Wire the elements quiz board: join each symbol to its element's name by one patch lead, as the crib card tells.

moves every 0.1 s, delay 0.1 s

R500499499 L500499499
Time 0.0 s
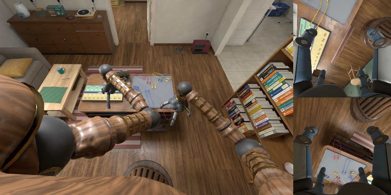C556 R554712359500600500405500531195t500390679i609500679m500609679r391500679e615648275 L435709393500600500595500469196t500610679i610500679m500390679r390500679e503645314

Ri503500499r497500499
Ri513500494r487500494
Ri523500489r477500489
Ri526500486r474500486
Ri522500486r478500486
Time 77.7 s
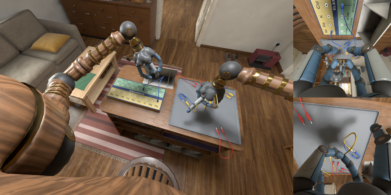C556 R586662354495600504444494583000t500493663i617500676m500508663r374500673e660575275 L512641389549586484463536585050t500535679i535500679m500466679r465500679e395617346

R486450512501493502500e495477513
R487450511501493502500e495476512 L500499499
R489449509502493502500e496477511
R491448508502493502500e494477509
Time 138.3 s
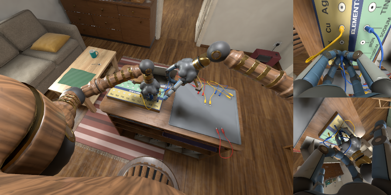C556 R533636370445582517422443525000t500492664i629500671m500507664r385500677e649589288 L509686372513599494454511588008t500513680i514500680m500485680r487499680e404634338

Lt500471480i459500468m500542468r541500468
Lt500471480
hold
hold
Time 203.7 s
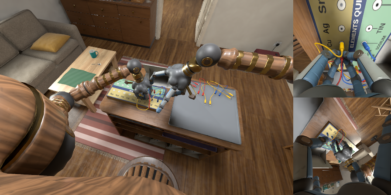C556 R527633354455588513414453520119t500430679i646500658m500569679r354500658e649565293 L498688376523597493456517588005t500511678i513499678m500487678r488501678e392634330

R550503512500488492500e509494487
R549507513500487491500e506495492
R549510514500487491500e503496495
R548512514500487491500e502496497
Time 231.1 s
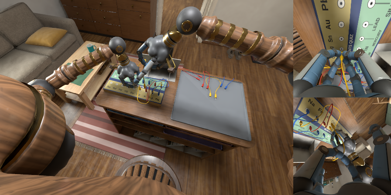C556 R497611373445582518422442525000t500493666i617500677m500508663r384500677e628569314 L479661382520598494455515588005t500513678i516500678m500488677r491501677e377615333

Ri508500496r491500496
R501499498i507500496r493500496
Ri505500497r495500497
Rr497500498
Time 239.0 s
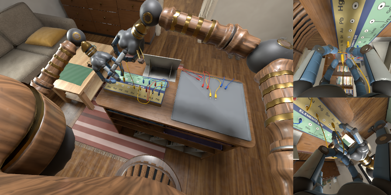C556 R465609386445582517422443525000t500493666i628500671m500508663r372500671e598565330 L458642380558578477468548582042t500530679i531500679m500469679r470500679e366622312

L520499494497500504500t500495500i495500500r505500500
L514499495498500502500t500495500i495500500m500505500r505500500
R500499498 Lt500495500i495500500m500505500r505500500
L502499498t500495500i495500500m500505500r505500500
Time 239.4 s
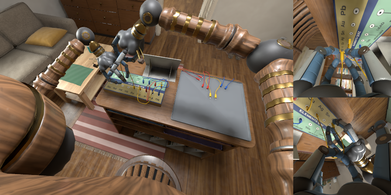C556 R465609386445582517422443525000t500493666i628500671m500508663r372500671e598565330 L464642378555580475466549580031t500524679i525500679m500474679r475500679e368621316

L500499498500500500500t500495500i495500500m500505500r505500500
Lt500495500i495500500m500505500r506500500
L501499499t500495500i495500500m500505500r506500500
Lt500495500i495500500m500505500r506500500
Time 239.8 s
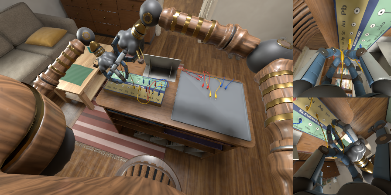C556 R465609386445582518422443525000t500493666i628500671m500508663r372500671e598565330 L464642378555580474466549580019t500518679i520500679m500480679r482500679e368621317

Lt500495500i494500500m500505500r506500500
Lt500495500i494500500m500506500r506500500
Li496500499m500506499r507500499
Lt500496497i493500496m500506496r507500496
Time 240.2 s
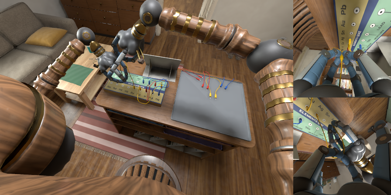C556 R465609386445582517422443525000t500493666i628500671m500508664r372500671e598565330 L464642378555580474466549580010t500513680i516500680m500484680r486500680e368621317

Lt500489492i482500488m500517489r517500488
Lt500482488i472500481m500526482r526500481
Lt500481487i471500480m500527482r528500480
Lm500526483r527499482
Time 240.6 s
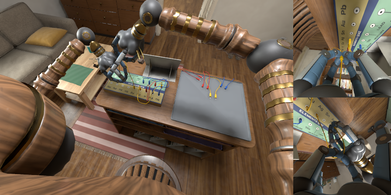C556 R465609386445582517422443525000t500493666i628500671m500508664r372500671e598565330 L464642378555580474466549580006t500512678i514500679m500486678r489500678e368621317

Lt500482489i472501481r526499482
Lt500482489
R501499499 Li471501480
R501499503 L499498502501500501500
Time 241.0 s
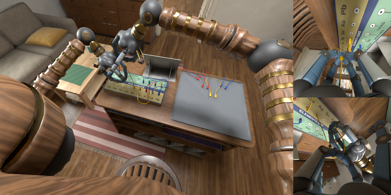C556 R465609386445582518422443525000t500493666i628500671m500508664r372500671e598565330 L464642378555580474466549580006t500512678i514500679m500486678r489500678e368621317

R502498508 L498496507501500502500
R503499515499500499500 L495494513502500504500
R504501522e488499504 L493494518503500505500
R504503525500500499500 L493495521504500505500
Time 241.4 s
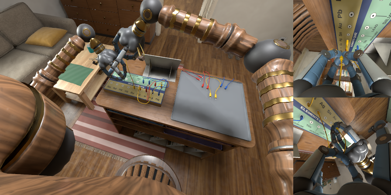C556 R466609393446583516421444525000t500493666i628500671m500508664r372500671e595565331 L461640384551583476464545581006t500512678i514500679m500486678r489500678e368616321

R505504526 L492496522504500505500
R504507525500500498500 L492498522504501506500e502481516
R504510525i498500501m500494496r502500501 L492500522504501506500
R503514524501501499500t500507494i496500502m500493495r503500502 L492503521504500506500
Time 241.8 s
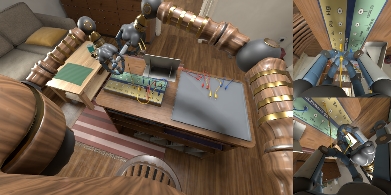C556 R467612405448584515420446525000t500493666i628500671m500508663r372500671e588566333 L457640395543588480461538584006t500512678i514500679m500486678r489500678e368609328

R504518524501501499500i494500503m500492495r505500503 L493506520504500506500i471502480m501525483
R504521522500501498500t500508493i493500504m500491494r506500503e482507503 L493509519504500506500
R505524519i493500504m500491493 L494513517505500506500
R506528515i494500503r504500502 L495517513505500506500
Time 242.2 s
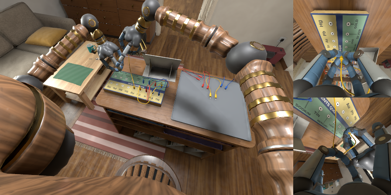C556 R469622415450585515419447526000t500493666i620500675m500508663r378500674e582570334 L454645404535592485459530586006t500512678i514500679m500486677r489500678e370605331

R507531512501500499500r505500502 L497520509504500505500e504500504
R507533508501500498500i497500501m500492494r505500502 L499522506504500505500
R507533504m500491494e493515500 L500522503504500506500
R506530501500501499500m500492494r502500501 L501520500504500505500
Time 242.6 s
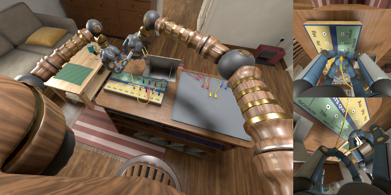C556 R472637420451586515418449526000t500493666i616500677m500508663r383500676e579578333 L452655408528596490457522588006t500512678i514500679m500486677r489500678e372607332

R506525499t500507494m500493495 L501517499504500504500
R504518498500500499500t500505496i503500498m500495497r498500499 L500512498503500503500
R503510499i507500497r493500497 L500507498501500502500
R501504499t500505495i509500496r491500496
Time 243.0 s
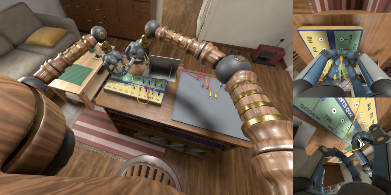C556 R474646420452587515417450526000t500493666i618500676m500508664r382500676e579582333 L452661408523597493456517588006t500512678i514500679m500486677r489500678e372609331

Ri508500496r492500496 L501499499t501482488i470503479m500525484r525499483
Ri506500497r495500497
Rr496500498
hold
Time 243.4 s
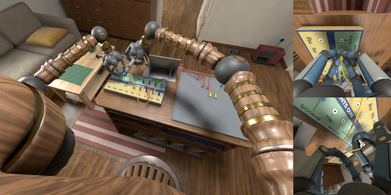C556 R474646420452587515417450526000t500492666i628500671m500507663r373500671e579582333 L452661408523597493456517588006t500512678i514500679m500486678r489500678e372609331

Ri501500499r498500499
Rt500501499i502500498m500501500r498500498 L501499499501500502500
Rt500477509i509500494m500524510r492500494 L502500499501500506500
Rt500449514i515500489m500552515r486500489 L502500499500500506500
Rt500448512i514500490m500551514r485500489 L501501499500500503500
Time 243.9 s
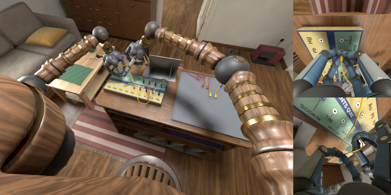C556 R474646420452587515417450526018t500481671i633500668m500518669r368500668e579582333 L452662408518598494455514588006t500512678i514500679m500486678r489500678e373607334

Rt500464504i511500492m500542506 L500502498i472500481m500526482r527500481
Rt500481500r494500495 L500502498
R501498498t500491500 L501502499
Rt500497499m500505500r499500499 L501503499
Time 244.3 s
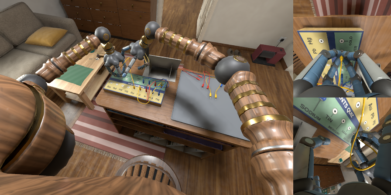C556 R474646420452587515417450526114t500433680i646500658m500566679r355500658e579582333 L452663408517598494455513588006t500512678i514500679m500486677r489500678e373607333

R501497498t500499499m501504500 L501503499
R501496498m501504500 L501502499
R502494498t500499500m501504500
R502491498m502504500
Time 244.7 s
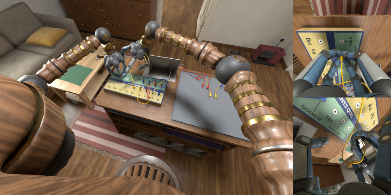C556 R474646420452587515417450526119t500431678i645500658m499569679r354500657e580582333 L452664408517598494455513588006t500512678i514500679m500486677r489501678e373608333

R502488498
R502485498e498491502
R501484498m501501500
R501486498
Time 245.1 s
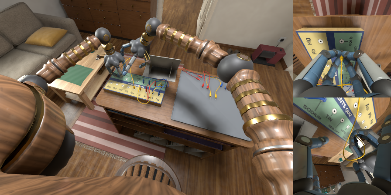C556 R475640420452587515417450526121t500430679i645500658m500571679r354500657e581578333 L452664408517598494455513588006t500512678i514500679m500486677r489501678e373608333

R501492498m501500500
hold
R501498499m500499500
hold
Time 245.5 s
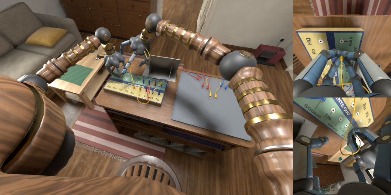C556 R475637420452587515417450526121t500430679i645500658m501571679r354500657e581577333 L452663408517598494455513588006t500512678i514500679m500486677r489501678e373608333

hold
R501494498m499499500 L500503499501500499500t500477484i464501473m500533476r534499474
R501486498 L500506499501500498500t500475483i463501472m500535474r536499472
R501475499 L500509499501500498500t500475482i462501471m500535473r536499471e500505496
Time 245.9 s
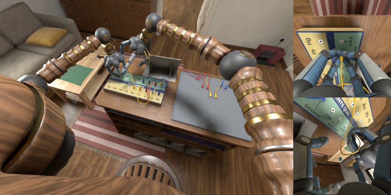C556 R475636420452587515417450526121t500430679i645500658m500571679r354500657e581576333 L452664408518598494455513588005t500511678i514500678m500487677r489501678e373609332

R502465499 L500509499e500503498
R508458498 L500508498
R516457496e510477499 L501506499
R530465493499500498500 L501501499
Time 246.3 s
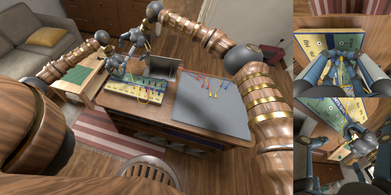C556 R477620420452587515417450526120t500430679i645500658m500570679r354500657e585567334 L452666408519598495455513589005t500511677i514499678m500486677r489500677e373609332

R542478491497501497500 L501499499
R548490491496501496500e525494493 L501499499
R551498491496501495500e524494493
R551503490495501494500e524496491
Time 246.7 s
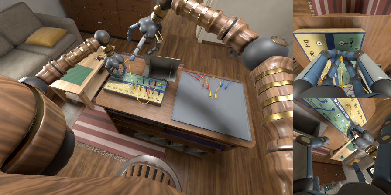C556 R496612416457589513416455529120t500430679i645500658m500570679r354500657e598562330 L452666408519598495455513588005t500511677i514499678m500487677r489500677e372609332

R551506490495501494500e521499492
R551508491495501494500e519500492
R551510491495501494500e519501492
R551508493496501494500e518498491
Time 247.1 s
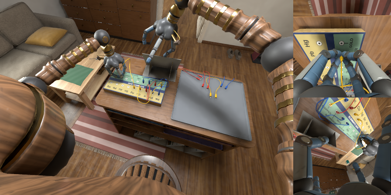C556 R518614412465593508413465534120t500430679i645500658m500570679r354500657e609560325 L452665408519598495455513589005t500511677i514499678m500487677r489500677e372608332

R551510492496502494500e518498491
R550511491495502494500e516502491
R550509492495501494500e513500493
R550512492495501494500e512502493
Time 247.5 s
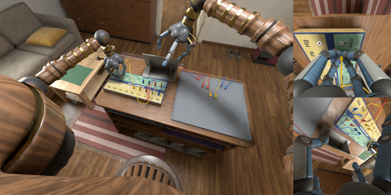C556 R541620409473596503411474538120t500430679i645500658m500570679r354500657e619561320 L452666408519598495455513589005t500511677i514499678m500487677r489500677e372609331

R550511493496502494500e512500493
R550513492496502494500e512502492
R549512492496501494500e510501493
R550512492496501494500e509500494
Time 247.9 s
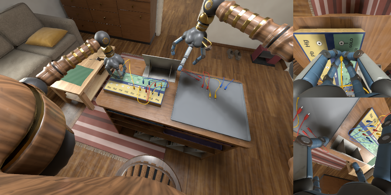C556 R563626406482598497410484541120t500430679i645500658m500570679r354500657e626561315 L452666408519598495455513589005t500511677i514499678m500487677r489500677e372609332

R549511493496502494500
R549512492496502494500
R549513493496501494500e505501496
R549513493496501494500
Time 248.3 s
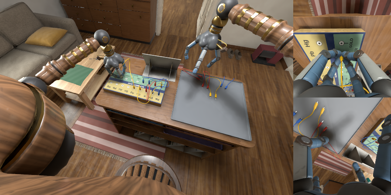C556 R586631403490599491410495544120t500430679i645500658m500570679r354500657e631561311 L451666408519598495455513589005t500511677i514499678m500487677r489500677e372609332

R549512493496502494500
R549512492496502494500
R547513493496502494500e500503500
R542512493496501494500e497501503
